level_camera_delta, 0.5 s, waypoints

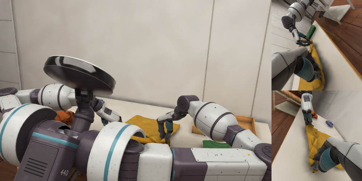R 171 625 1180, 0 100 0, -67 0 74, 0, tips 21 45 154, 31 64 155, 6 62 155. L -107 616 1235, 10 89 45, -98 0 21, 0, tips 21 -44 154, 29 -64 155, 5 -63 154. Base. Camera 1487, 1 30 96, 100 -3 0

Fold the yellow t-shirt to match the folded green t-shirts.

R504510498t502524492i498485494m501492496 L496504499494502501500t502477492i499517494m501506497 B500500500
